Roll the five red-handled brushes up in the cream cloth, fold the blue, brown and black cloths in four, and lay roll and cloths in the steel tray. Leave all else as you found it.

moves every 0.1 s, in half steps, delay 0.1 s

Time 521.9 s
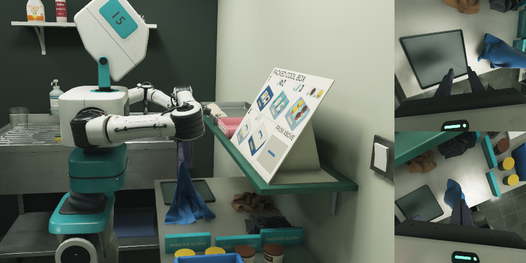C514 R495611574510599496459500409002e494553503 L486636632505594466512466407042e438563713

R497428496500482502500e480436494
R497436496500484502500e480444494
R498452498500482502500e485460497
R500468498500484500500
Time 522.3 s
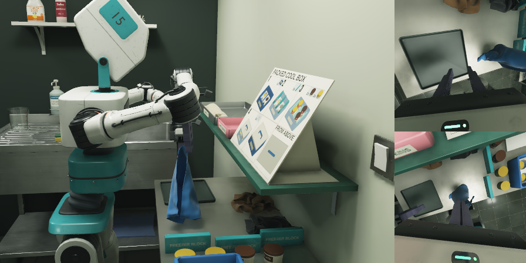C514 R495595573509600498471500404002e490541501 L486636632504594466512466407045e438563713

R502484498500490500500
hold
hold
hold
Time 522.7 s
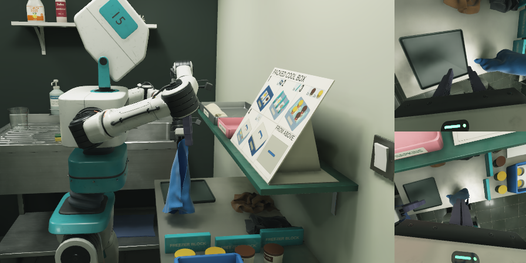C514 R495591573508600498478500402002e489538500 L486636631505594466512466407045e438563713

hold
hold
hold
hold
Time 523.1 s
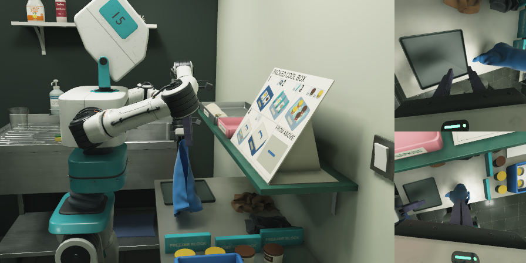C514 R495591573508600498478500402002e489538500 L486636631505594466512466407045e438563713

hold
hold
hold
hold
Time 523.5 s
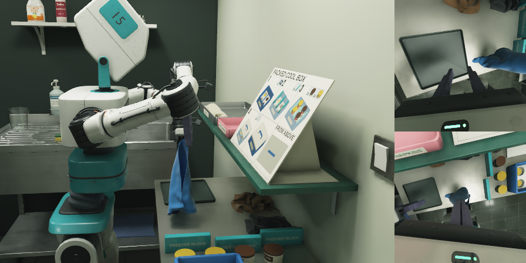C514 R495591573508600498478500402002e489538500 L486636631505594466512466407045e438563713

hold
hold
hold
hold
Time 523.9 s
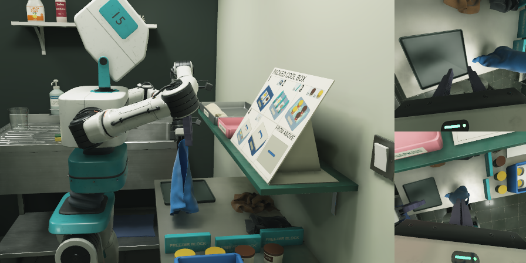C514 R495591573508600498478500402002e489538500 L486636631505594466512466407045e438563713

hold
hold
hold
hold
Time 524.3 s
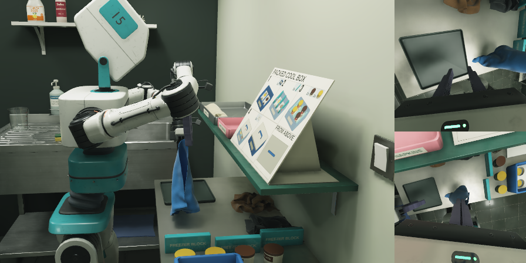C514 R495591573508600498478500402002e489538500 L486636631505594466512466407045e438563713

hold
hold
hold
hold
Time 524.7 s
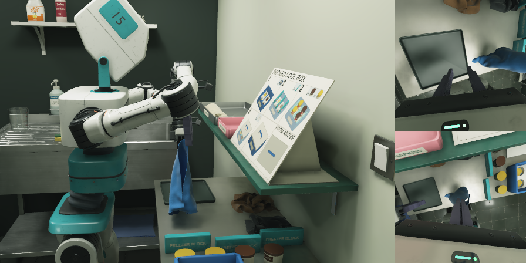C514 R495591573508600498478500402002e489538500 L486636631505594466512466407045e438563713

hold
hold
hold
hold
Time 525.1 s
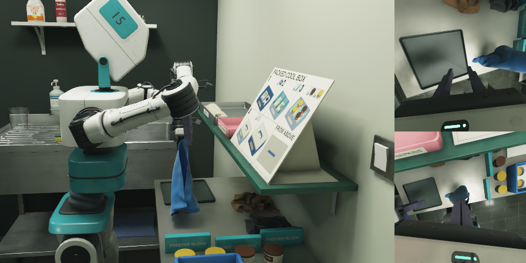C514 R495591573508600498478500402002e489538500 L486636631505594466512466407045e438563713

hold
hold
hold
hold
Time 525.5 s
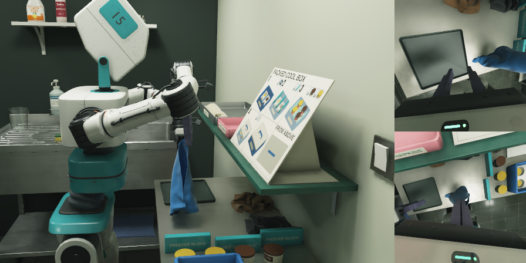C514 R495591573508600498478500402002e489538500 L486636631505594466512466407045e438563713

hold
hold
R498492502500512500500
R499484504502526502500
R499478506504530501500
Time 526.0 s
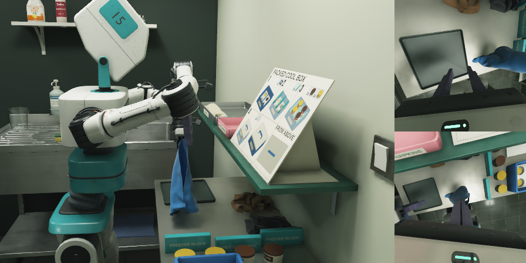C514 R495590573508600498475500403002e489538501 L486636631505594466512466407045e438563713

R501476506504530499500
R499472506504530499500
R499470506504530501500
R499470506504530501500
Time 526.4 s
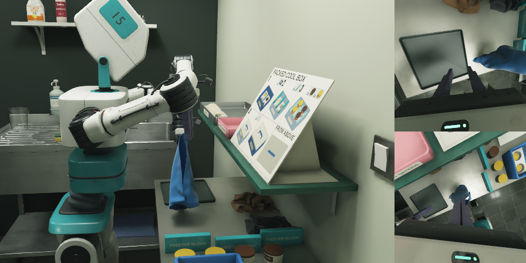C514 R495585575508600499453503412002e488534502 L486636631505594466512466407045e438563713

R499472506504532501500
R500474508504532499500
R499478506502530500500
R501482506502530502500
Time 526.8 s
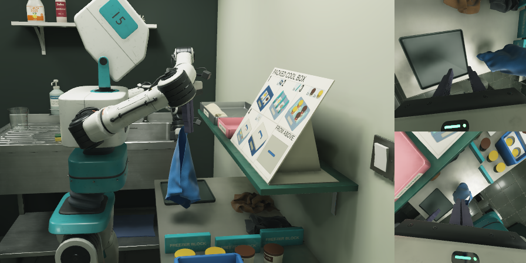C514 R494579576507600500434505425002e486530503 L486636631505594466512466407045e438563713

R501486506504530501500
R501492504504532499500e490484500
R499496504502534500500
R499496506502534502500
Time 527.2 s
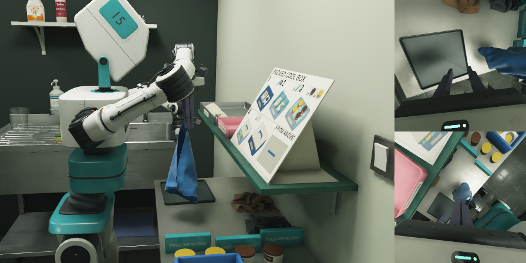C514 R495576577507600501416506445002e484526504 L486636631504594466512466407045e438563713

R501496506502534502500
R501496504502534500500
R499498504502534500500
R499498506502534500500
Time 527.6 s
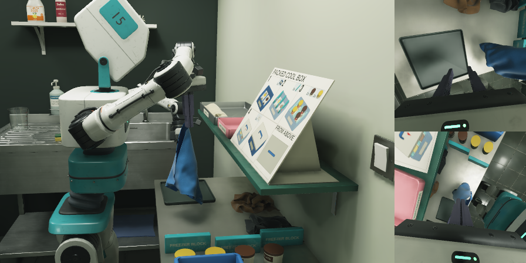C514 R495575578507600501405507469002e483524505 L486636631505594466512466407045e438563713

R501496506502534502500
R501496506502534502500
R501498506502534500500
R501498504502534500500
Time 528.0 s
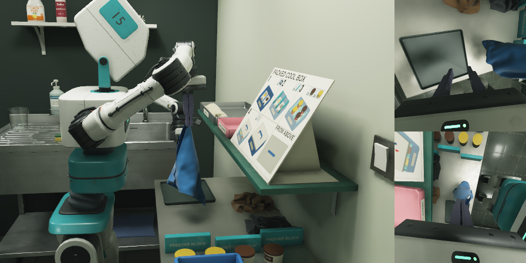C514 R495574580506600500400506494002e482522506 L486636631505594466512466407045e438563713

R501498504502536500500e490486502
R501498504502536502500
R499498504502534502500
R501498506504534499500
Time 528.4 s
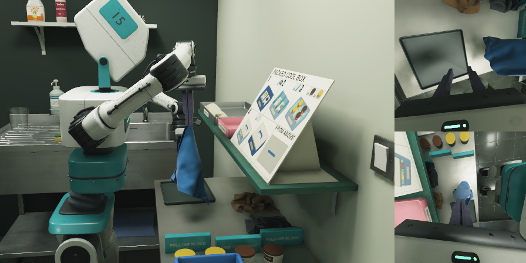C514 R495574581506600500402505521002e481520507 L486636631505594466512466407045e438563713

R501498504502534500500
R498500502502534502500
R501500504502534502500
R501498504502534500500
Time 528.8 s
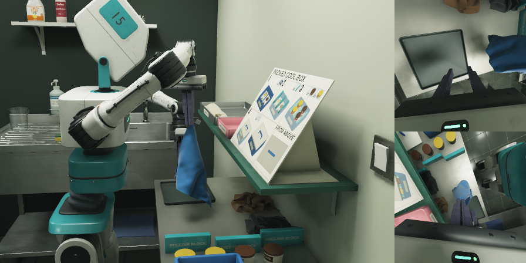C514 R495574581505600501410505543002e480519508 L486636632505594466512466407045e438563713

R500498502502534500500
R500500502502534500500e490486500
R500500502502534502500
R500498502502534502500
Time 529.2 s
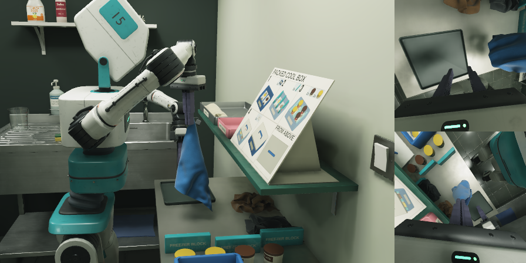C514 R495574582506600501424504564002e478516508 L486636631505594466512466407045e438563713

R500500500502532500500
R500500500502520500500
hold
hold
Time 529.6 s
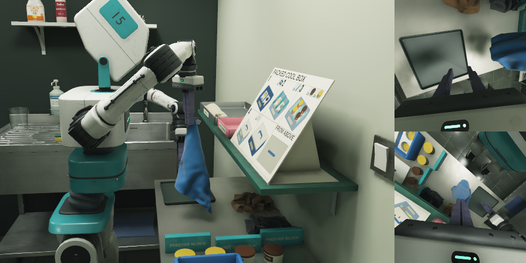C514 R495574582505600501439503579002e477515508 L486636632505594466512466407045e438563713

hold
hold
hold
hold
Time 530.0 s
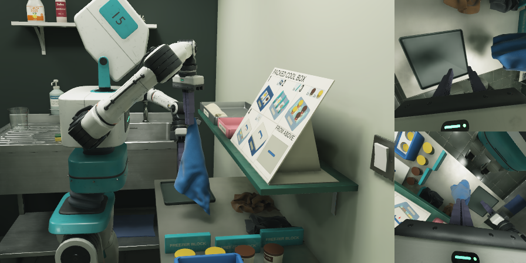C514 R495573582505600501439502579002e477515508 L486636631505594466512466407045e438563713

hold
hold
hold
hold
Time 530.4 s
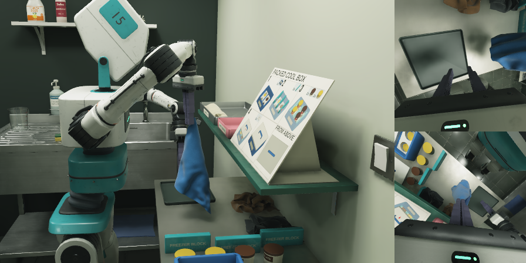C514 R495574582505600501439502579002e477515508 L486636631505594466512466407045e438563713

hold
hold
hold
hold
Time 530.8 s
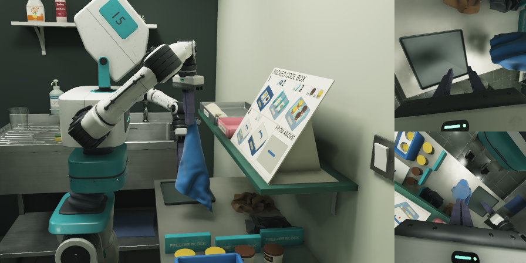C514 R495574582505600501439502579002e477515508 L486636631505594466512466407045e438563713

hold
hold
hold
hold
hold
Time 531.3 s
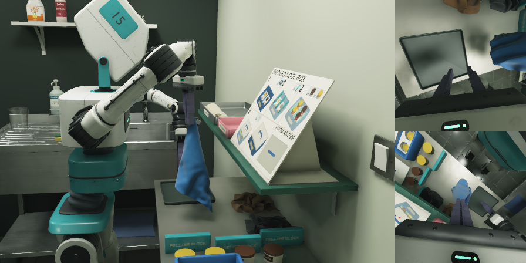C514 R495574582505600501439502579002e477515508 L486636631505594466512466407045e438563713

hold
hold
hold
hold
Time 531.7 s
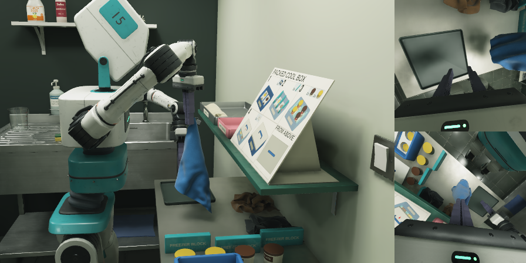C514 R495574582505600501439502579002e477515508 L486636631505594466512466407045e438563713

hold
hold
hold
hold
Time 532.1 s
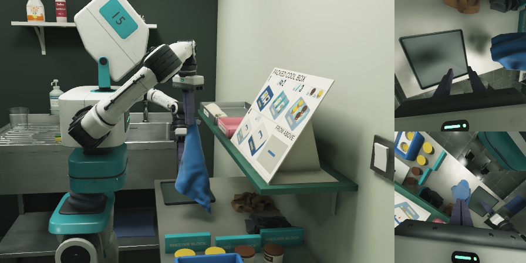C514 R495574582505600501439502579002e477515508 L486636631505594466512466407045e438563713

hold
hold
R502518508
R501536516
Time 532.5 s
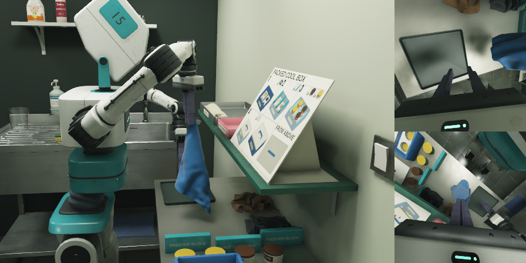C514 R495575583505600501439502579002e477515509 L486636631505594466512466407045e438563713

R503550524
R505556525
R504560520
R505558513
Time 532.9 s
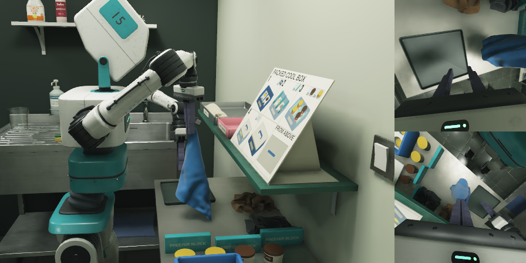C514 R496585587505600501439502579002e480518512 L486636632505594466512466407045e438563713

R502554502504500501500e511516492
R504552489510500500500
R505550474513500501500
R504548462513500501500
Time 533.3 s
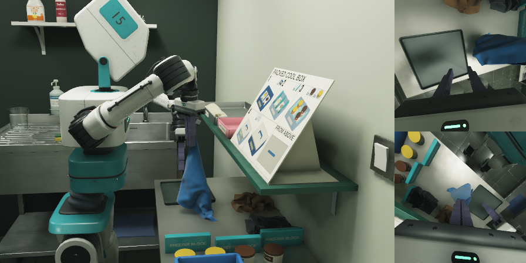C514 R497598586505600506439498579002e484524507 L486636632505594466512466407045e438563713

R506548458511500502500
R507548454511500502500
R507546454511500502500
R505546454511500502500
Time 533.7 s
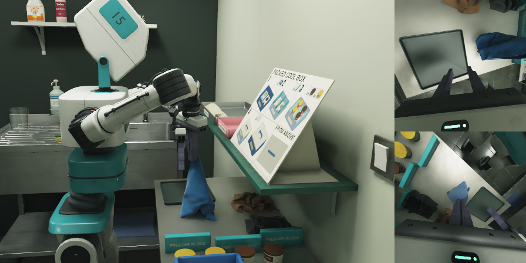C514 R498608577503599514439491579002e484530496 L486636632505594466512466407045e438563713

R504544458511500502500 L500500498502500502500
R506542460508498500500 L501500494506500501500
R506542462508498500500 L502500489508500500500
R504542462509500502500e480530451 L503502485506500501500
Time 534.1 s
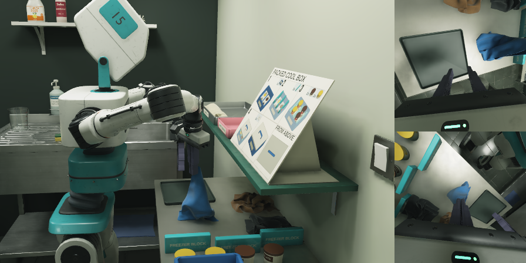C514 R499617568503598521438485577002e481538483 L486636631504595469512469406045e439563713

R504540462509500502500 L502502481506500501500
R504540462508500500500 L504502479508500500500
R504540462510500500500 L505502474508500500500
R504540460511500502500 L504502473506500501500
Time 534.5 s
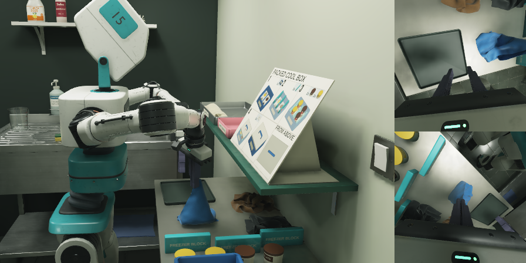C514 R500627559501596529438478576002e475547470 L487637626503597475512475404045e449561708

R504540460509500502500 L504504473506500501500
R506540460508500500500 L506504470508500500497
R507544456510500500500 L506508462513500501500
R506550452513500501500 L507510456515500503500
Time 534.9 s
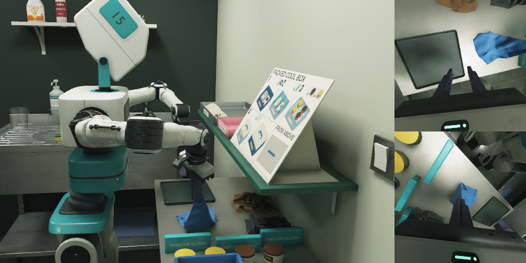C514 R502635551501594535438473574002e470553463 L488637620503598480513480403045e456560703

R506552450513500501500 L509512447517500503500
R506548452511500502500 L509514445519500502500e570486414
R504538460511500502500 L509512453518500500496e557482419
R504526471511500502500 L508508468516500501500e541490432
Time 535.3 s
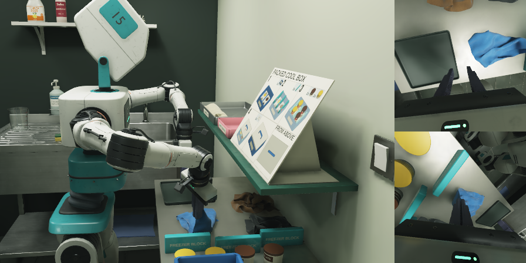C514 R503646541499590543439465571002e460561455 L490640609500600494513494401037e471558687

R503514485506500501500 L503504485
L499502496502500500500
hold
hold
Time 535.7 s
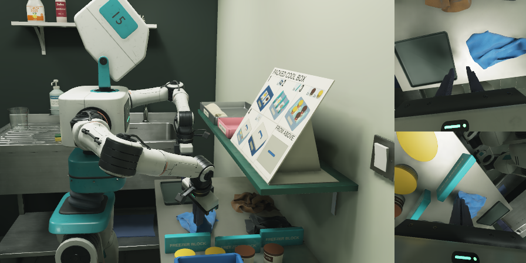C514 R503649538499588547439462569002e457564453 L491641606500600500513500401038e477557678

hold
L497506484500486500500
L491514469500472500500
L487520458500466500500
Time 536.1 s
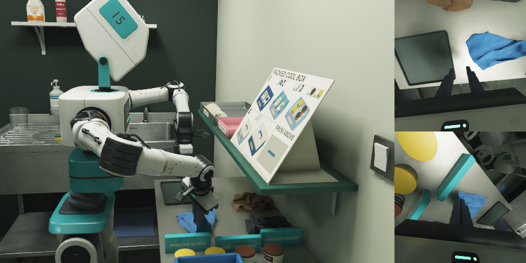C514 R503649538499588547439462570002e457564453 L490642602500600500523500403038e478558675

L484524452500466500497
L483526446500466500500
L482528444498466500500
L485528448498466500500
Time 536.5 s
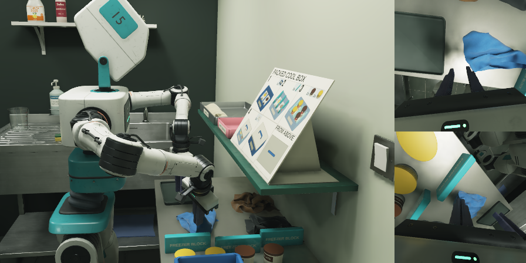C514 R503649538499588547439462570002e457564453 L487647593500600501544500410038e482560666

L486528454500466500500
L491528465500466500500
L493528475498468500500
L497528486498480498500
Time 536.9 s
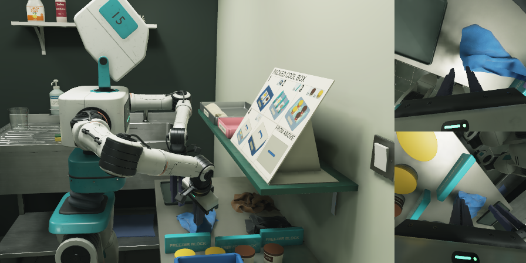C514 R503649538499588547439462570002e457563453 L484654584500600501566501425035e485565656

L500528492
L503530495500500500497
L505532497
L504532497
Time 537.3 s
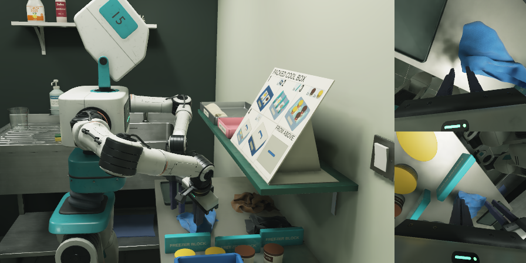C514 R503649538499588547439462570002e457564453 L484660582500600500570500429035e485569654

L504528497500500500495e501508494
L502520500
L502512500
L502506500
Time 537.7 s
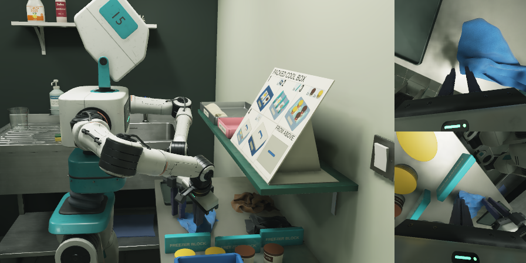C514 R503649538499588547439462570002e457564453 L485666582500600500570500429030e485572652

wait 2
L500500500500500500496
hold
L500500498500500500492
L502500498
L504502497500500500488
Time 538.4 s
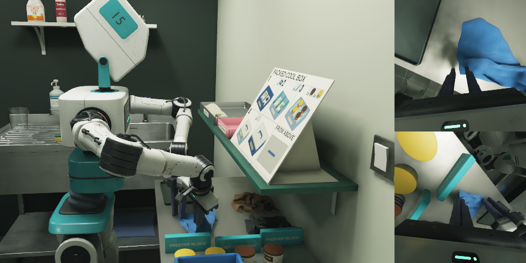C514 R503649538499588547439462570002e457564453 L485666581500600500570500429023e485572652

L504502497
L503500495500500500495
L503500495
L503500495500500500497
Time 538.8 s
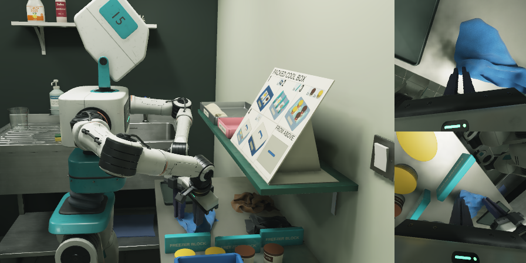C514 R503649538499588547439462570002e457564453 L486666581500600500570500429012e485572651

L505500497
L505502497
L504502497
L502500498
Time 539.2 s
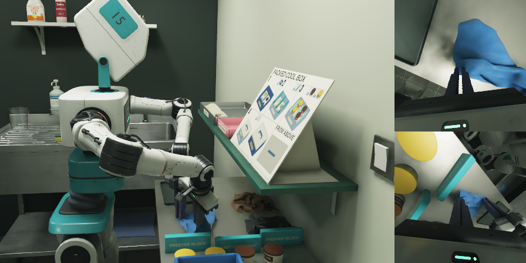C514 R503649538499588547439462570002e457564453 L487666580500600500570500429009e486572650

L502500498
L502500498500500500491
hold
L502502500
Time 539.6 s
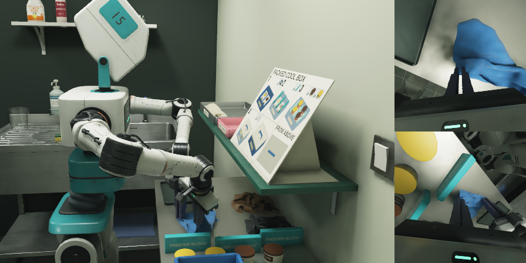C514 R503649538499588547439462570002e457564453 L487666579500600500570500429009e486573650

hold
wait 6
L499492504500500500510
L498484509500500500514
L498480511
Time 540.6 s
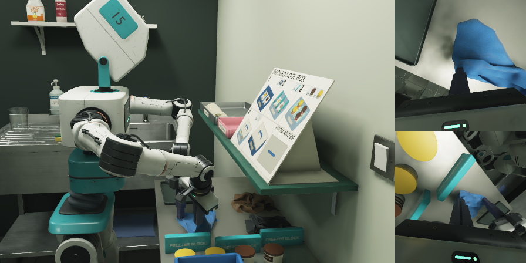C514 R503649538499588547439462570002e457564453 L487665580500600500570500429000e486572650

L496482509500500500521
L497488505500500498500
L500494500497500496507
L500496500497500496500
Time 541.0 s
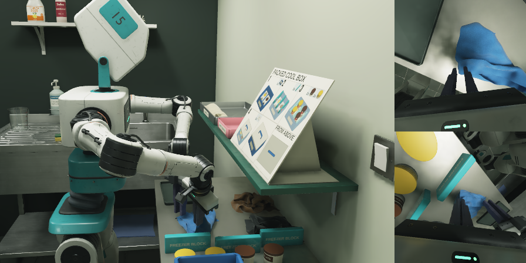C514 R503649538499588547439462570002e457564453 L486661581501600499570499429028e485570653

L500498500497500496508
L500498500497500496500
L500500500498500498500
L500504500498500498500
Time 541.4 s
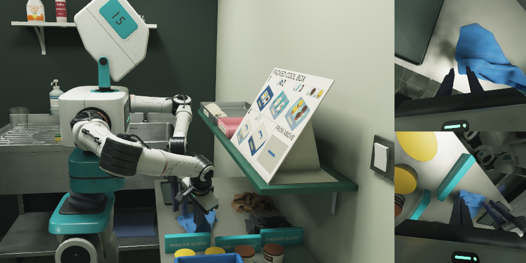C514 R503649538499588547439462570002e457564453 L487661581503600497570496429036e485569654

L500508500
L500512500
L500518500
L500520500
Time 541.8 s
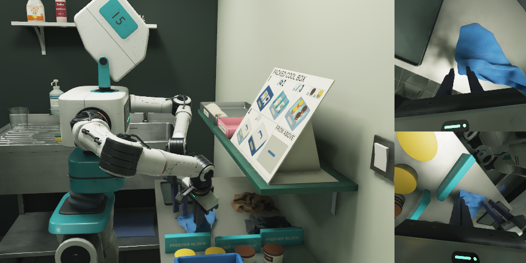C514 R503649538499588547439462570002e457564453 L487663581504600496570495429036e485571655

L500518500
L500514500
L500510500
hold
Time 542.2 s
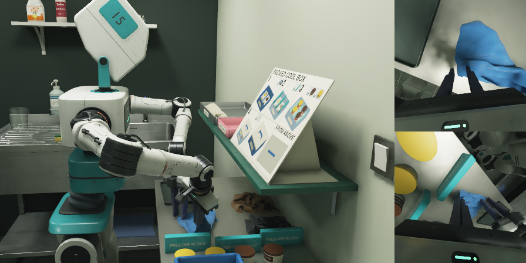C514 R503649538499588547439462570002e457564453 L487666581504600496570494429036e485573654

L500504500500500500495
L500504500500500502500
L498504502502500502491
L497504505502500502500
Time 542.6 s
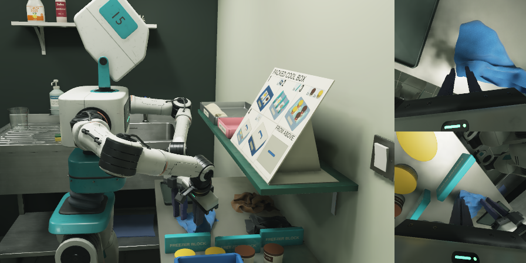C514 R503649538499588547439462570002e457564453 L487666581504600496570494429027e485573654

L495504505502500502495
L495504505503500504500
L495506505503500504495
L495506507
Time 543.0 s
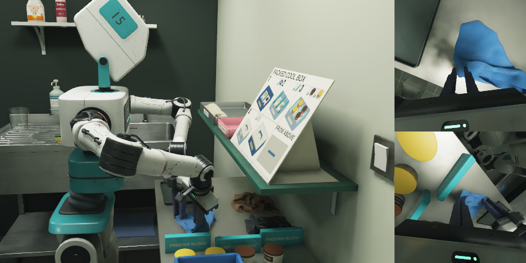C514 R503649538499588547439462570002e457564453 L486666582503600497570496429018e485573654

L493506508502500502495
L493506508504500501500
L493506508504500501496
L493506508
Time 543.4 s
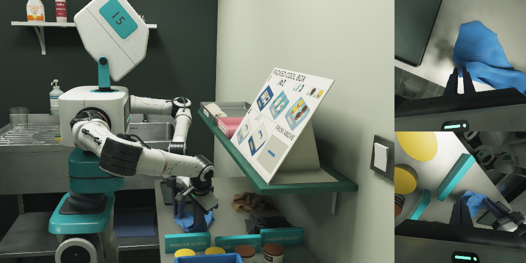C514 R503649538499588547439462570002e457564453 L485666582502600498570497429011e485572654

L495506507503500504497
L495506507
R500500500 L497508505
L497508505502500502500
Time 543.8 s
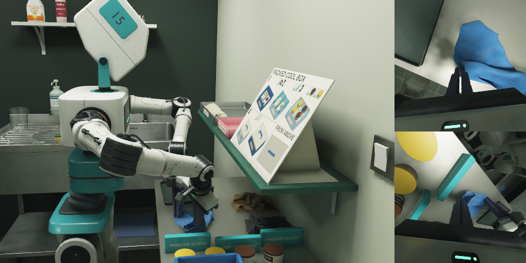C514 R503649538499588547439462570002e457564453 L485666583501600498570498429006e485572655

hold
L497508505
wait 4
L497492505
L495476507
